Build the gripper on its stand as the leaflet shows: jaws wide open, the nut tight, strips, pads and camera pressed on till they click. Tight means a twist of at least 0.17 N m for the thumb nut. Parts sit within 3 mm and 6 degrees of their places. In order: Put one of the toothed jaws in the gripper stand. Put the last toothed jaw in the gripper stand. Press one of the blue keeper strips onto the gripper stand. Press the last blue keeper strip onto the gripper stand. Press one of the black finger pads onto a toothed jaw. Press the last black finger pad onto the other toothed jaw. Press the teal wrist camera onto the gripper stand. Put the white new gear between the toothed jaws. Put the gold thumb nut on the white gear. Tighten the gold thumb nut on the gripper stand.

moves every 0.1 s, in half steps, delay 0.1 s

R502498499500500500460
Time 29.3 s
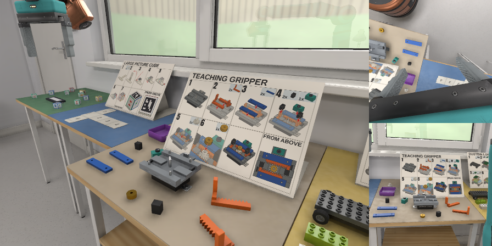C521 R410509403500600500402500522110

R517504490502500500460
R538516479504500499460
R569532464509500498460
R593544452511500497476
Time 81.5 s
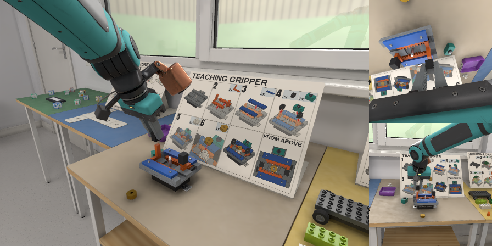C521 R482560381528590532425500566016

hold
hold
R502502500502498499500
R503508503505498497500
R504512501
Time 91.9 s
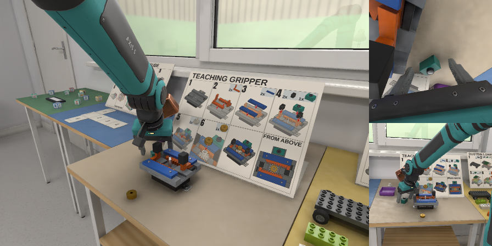C521 R478585404502593537400500507078

R500500500
hold
R500498500500500500460
R500498498500500500460
R500498498500500500460
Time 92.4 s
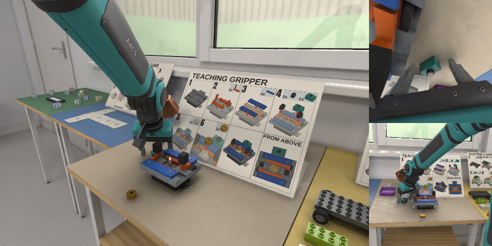C521 R478586404502593537400500507077

R500498498500500500460
R500498498500500500490
R500498500500500500490
R500498500500500500490
hold
R499498498
hold
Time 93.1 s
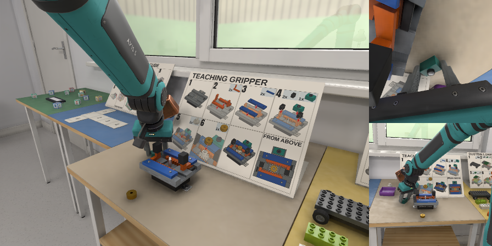C521 R478586404502593537400500507045

hold
hold
hold
R500498498500500500533
hold
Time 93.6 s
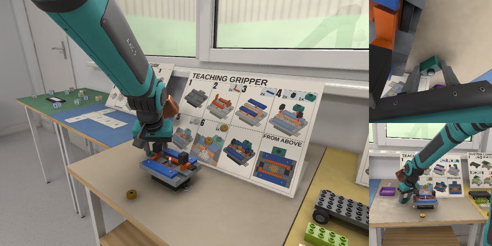C521 R478586404502593537400500507045

hold
hold
R499484496
R499462489
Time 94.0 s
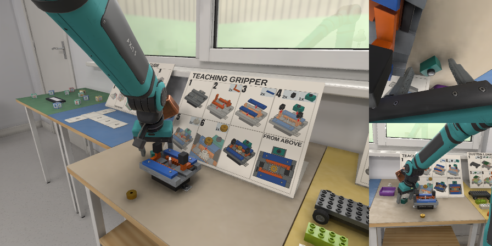C521 R478586404502593537400500507078

R498438485
R499426481
R499434481
R499456487
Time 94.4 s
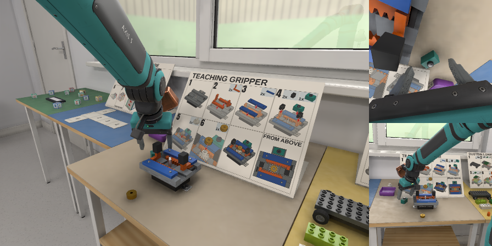C521 R478578402502593537400500507078

hold
hold
hold
hold
R500496506506494500496
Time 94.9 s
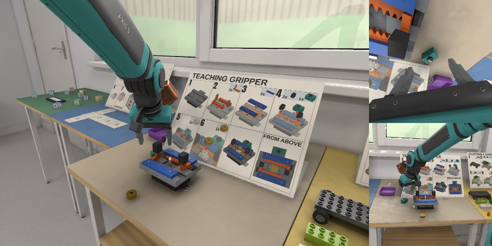C521 R478574401502593537400500507078

R501496513513488499500
R500496516519482499500
R500494516519482499500
R499494512515486500500
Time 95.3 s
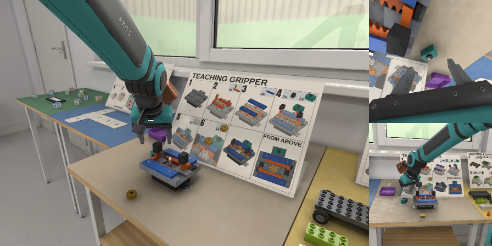C521 R478574403500591542400500501074

hold
hold
hold
hold
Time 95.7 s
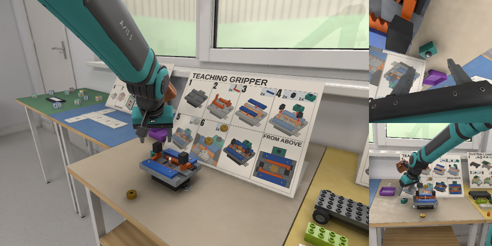C521 R478573404498588547400500497074

hold
R499520498
R499542498
R499564498
R500568500
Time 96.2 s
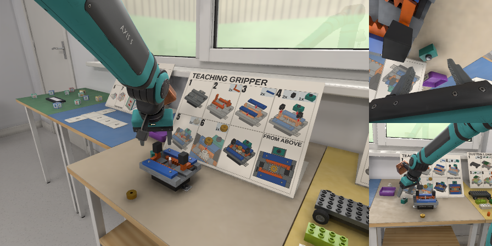C521 R478577404498588547400500497074

R500554500
R499534498
R499516498
hold
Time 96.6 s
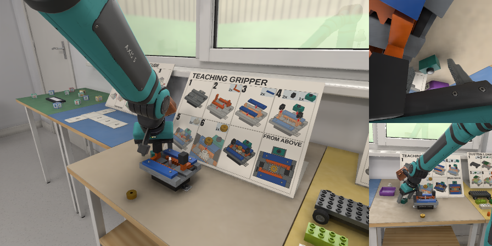C521 R478585404498588547400500497074

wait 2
R500498500500500500460
R500498498500502500460
R500498498500502500460
hold
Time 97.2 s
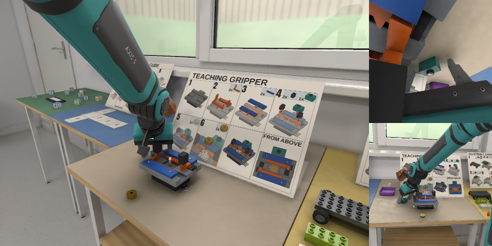C521 R478586404498588547400500497074

R500496500500500500460
R500498500500500500460
R500498500500500500490
R500498498500500500490
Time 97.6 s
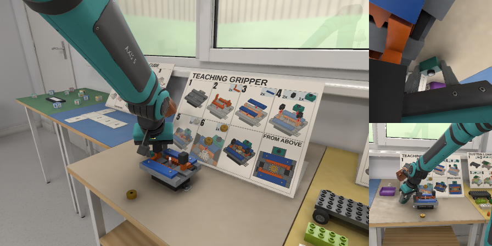C521 R478586404499588547400500497044

R500498498502500500490
hold
hold
R499498498500500500500
hold
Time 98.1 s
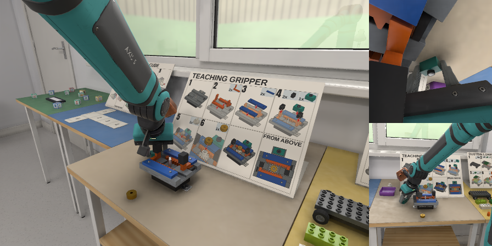C521 R478586404498588547400500497044

hold
hold
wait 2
R500498500500500500530
hold
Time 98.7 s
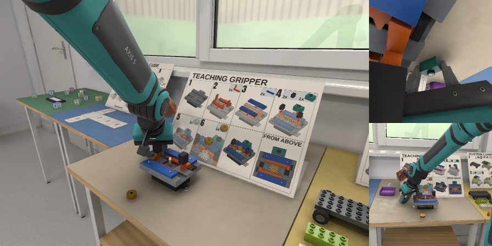C521 R478586404499588547400500497044

hold
hold
R500484498
R500460498
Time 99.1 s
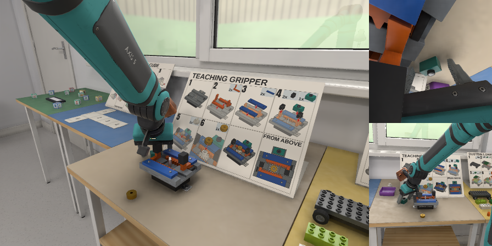C521 R478586404499588547400500497074

R500436498
R500422498
R500432498
R500454498
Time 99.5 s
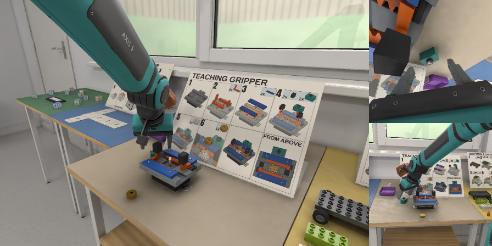C521 R478577404499588547400500497074

hold
hold
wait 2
R496498499
R496498499500502500500
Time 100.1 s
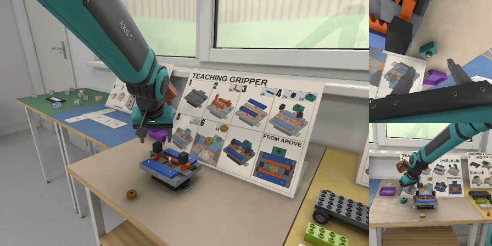C521 R478573404499588547400500497074

hold
hold
hold
hold
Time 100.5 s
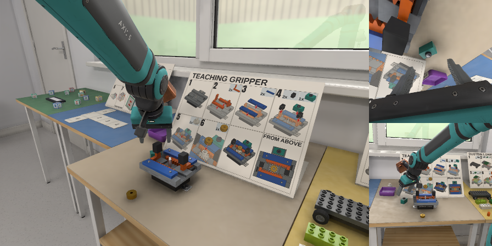C521 R477573404499588547400500498074

R499520498
R499542498
R499562498
R500564500
R500550498
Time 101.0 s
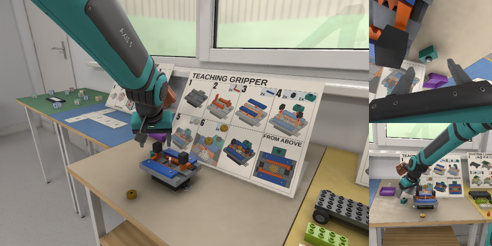C521 R477578404499588547400500498074

R499534498
hold
hold
R500500498
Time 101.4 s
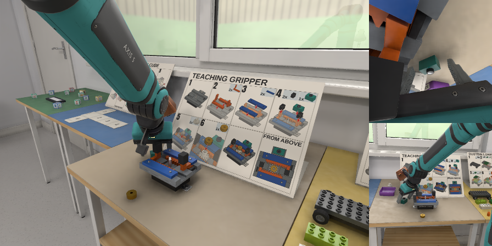C521 R477585404499588547400500498074

R500498498500500500460
R500498498500500500460
R500498498500500500460
R500498500500500500490
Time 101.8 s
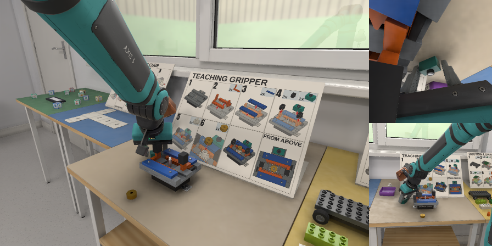C521 R477586404499588547400500498044

R500498500500500500490
R500498500500500500490
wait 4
R499498498500500500531
hold
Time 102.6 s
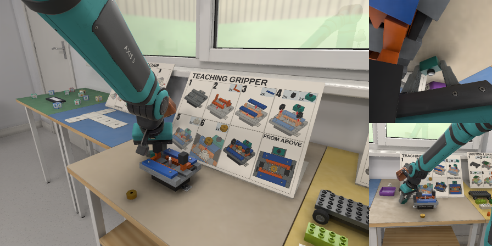C521 R477586404499588547400500498045

hold
hold
R500484498
R500460498
R500438498
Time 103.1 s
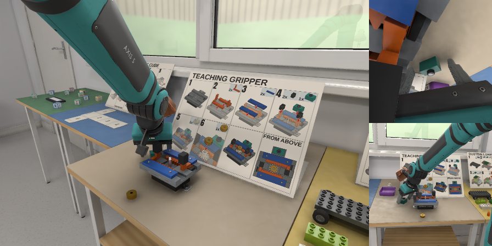C521 R477586404499588547400500498075

R500424498
R500432498
R500454500
hold
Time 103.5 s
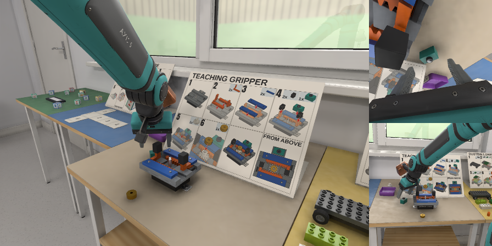C521 R477576404499588547400500498075

hold
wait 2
R499498498500502500500
R498498500502506500500
hold
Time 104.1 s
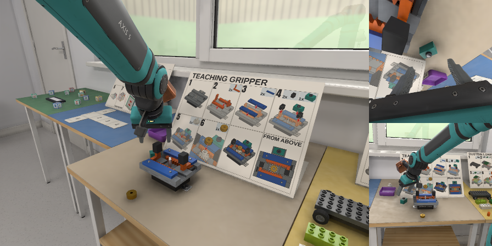C521 R477573404499588547400500498075

hold
hold
hold
R499520498
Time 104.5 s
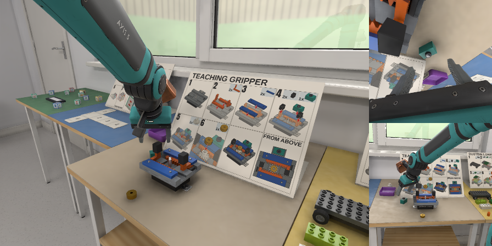C521 R477573404500588547400500501075

R499542498
R499562498498500500500
R500566500
R500552500
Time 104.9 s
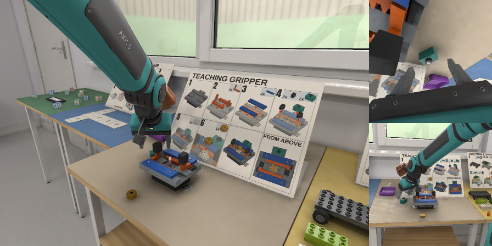C521 R477580404500588547400500501075

R500534498
R500516498
hold
hold
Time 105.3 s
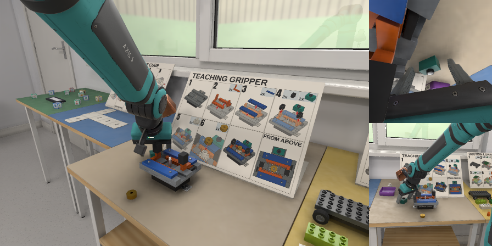C521 R477586404500589546400500501075

hold
R500498498500500498460
R500498498500500498460
R500498498500500500460
R498496500500500500460
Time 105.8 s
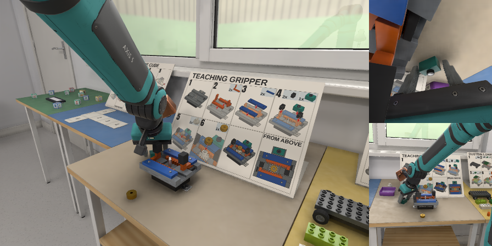C521 R477586404501588547400500501045

R500496500500500500490
R498498500500500500490
R500498498502500500490
hold
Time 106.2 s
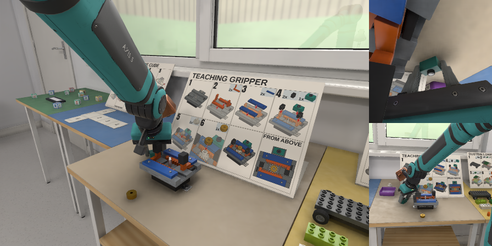C521 R477586404501589546400500501044

hold
R500498498500500500500
hold
hold
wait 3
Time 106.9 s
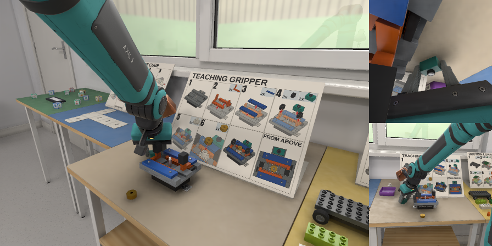C521 R477586404500588547400500501044

R498496500500500500530
hold
hold
R500498498
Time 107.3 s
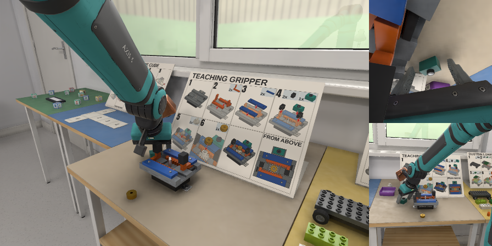C521 R477586404500588547400500501074

R500484498
R500462498
R500438498
R500424498
R500432498
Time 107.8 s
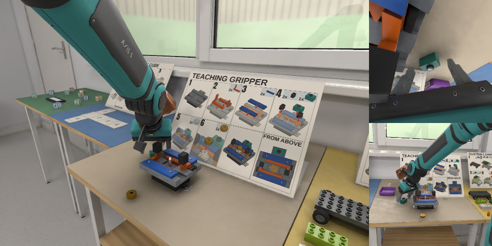C521 R477582404500588547400500501074

R499454498
hold
hold
R500496500
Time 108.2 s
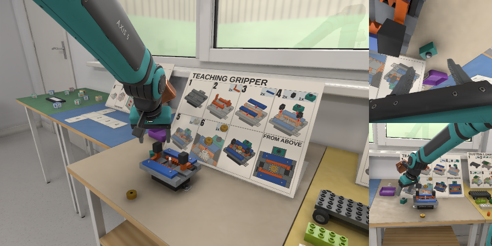C521 R477573404500588547400500501074

hold
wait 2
R498498500500502500500
hold
hold
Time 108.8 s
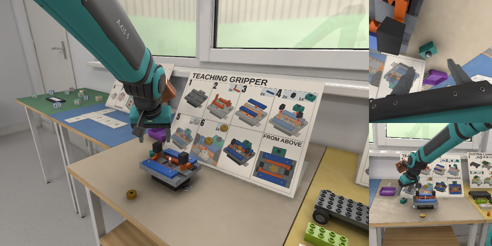C521 R477573404501588547400500501074

hold
R500498498
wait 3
R500520498
R500542498
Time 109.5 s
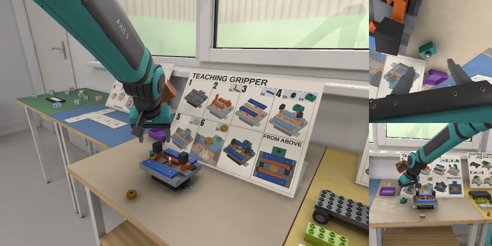C521 R477573404501588547400500502074

R500562498
R500566498
R500552498502500500500
R499534498
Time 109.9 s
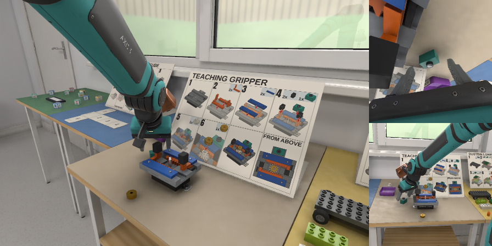C521 R477582405501588547400500502074

R499516498
hold
hold
hold
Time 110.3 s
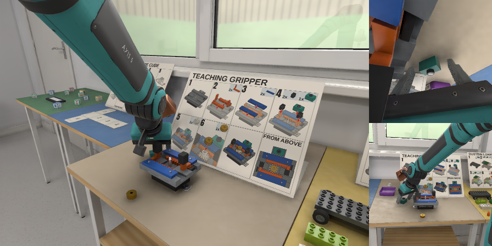C521 R477586404500588547400500502074

R500498498500500500460
R500498498500500500460
R500498500500500500460
R500498500500500500460
R500498500500500500490
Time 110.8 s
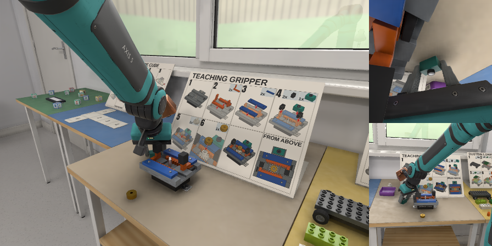C521 R477586404500588547400500502044

R500498498500500500490
R500498498500500500490
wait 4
R499498498500500500530
hold
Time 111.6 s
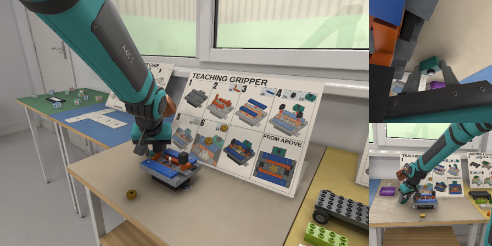C521 R477586404500588547400500502048

hold
hold
R500484500
R500460500
R500438500
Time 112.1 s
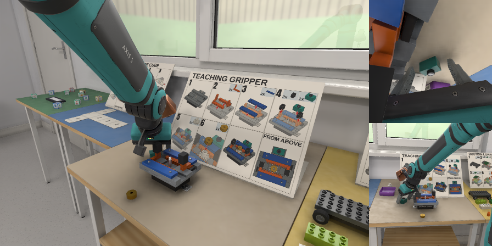C521 R477586404500588547400500502074

R500424498
R500432498
R500454498
hold
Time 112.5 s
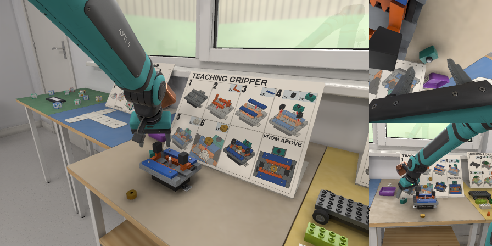C521 R477576404500588547400500502074

hold
hold
hold
R499498496494494499492
R499498496486488497500
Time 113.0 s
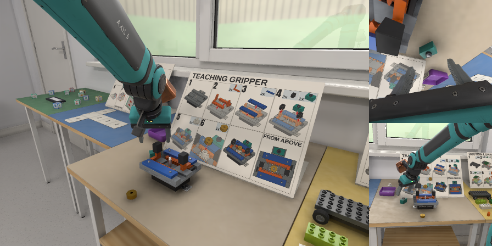C521 R477573404500588547400500502074

R500500494479480495500
R502500492472474495500
R502500492468472496500
R502500490466470495500
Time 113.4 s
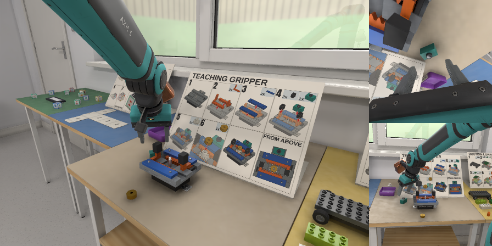C521 R477574404499592539400502493066

R502498492470474496500
R500498492476478498500
R500498494484486500500
hold
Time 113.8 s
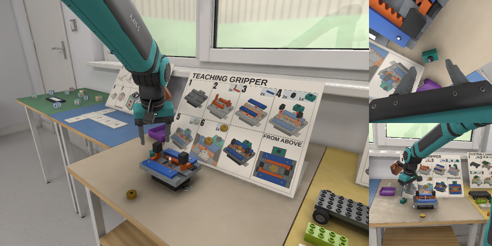C521 R477574403496597523402501478066

hold
hold
hold
R500520500
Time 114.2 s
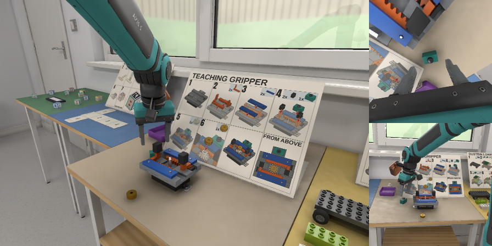C521 R477574402495598519403500475066

R499542504500498500500
R499562506
R498564508
R497550505
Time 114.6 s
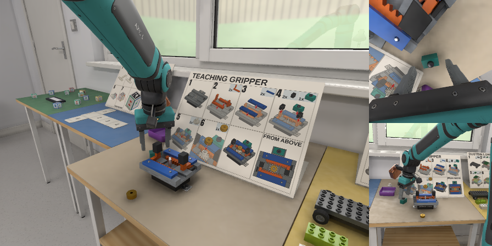C521 R477580403495598518403500474066

R498534501
R498516500
hold
hold
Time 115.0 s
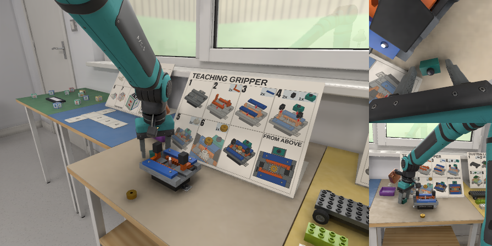C521 R477586404495598518403500474066

hold
R500498498500500500460
R500498498500500500460
R500498498500500500460
R500498500500500500460
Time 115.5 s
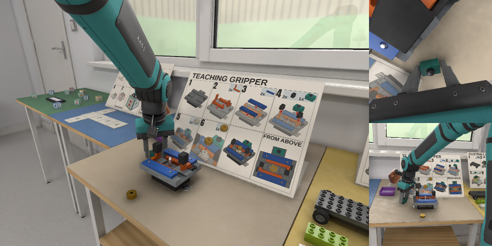C521 R477586404495598518403500474040

hold
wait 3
R500472498500504500500
R501444496500508500500
R505412495500516500500
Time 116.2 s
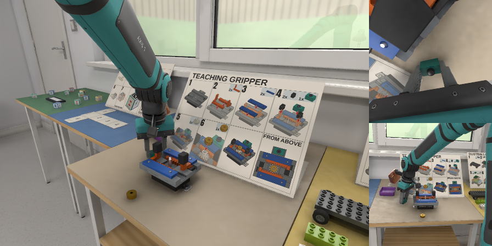C521 R477586404495598518403500474039

R511400490500522500500
R518406486500530502500
R526424480498536501500
R533446475498542500500
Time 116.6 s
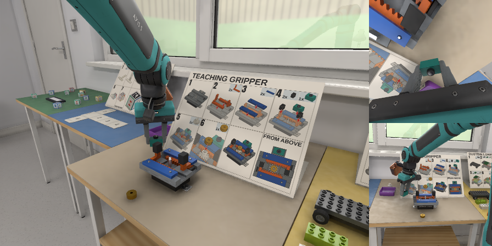C521 R478572403497598519401500484039

R539466471498546500500
R543482468500548498500
R546490464500548498500
R548494465500548498500
